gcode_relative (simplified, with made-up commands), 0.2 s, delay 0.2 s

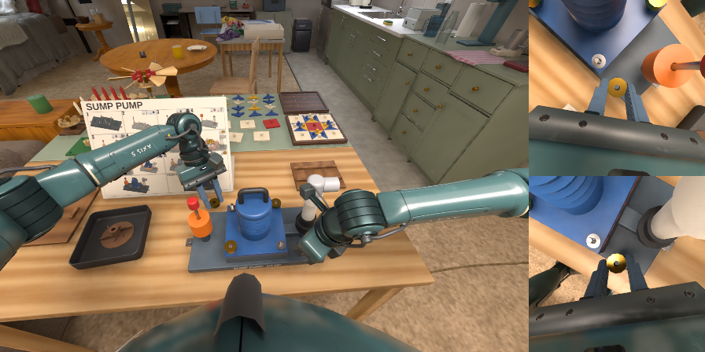R 348 -117 80, 26 23 -94, 65 -76 0, 28. L 494 102 89, -29 -19 -94, -53 85 -1, 27. Base. Camera 111 -7 547, 71 -6 -70, -8 -100 0

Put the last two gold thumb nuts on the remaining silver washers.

T1 G91 G1 X10.0 Y16.1 Z-0.3 A-0.2 B0.0 C3.3 S20.1
T2 G91 G1 X-3.3 Y-16.1 Z-4.1 A0.1 B0.0 C3.8 S17.9
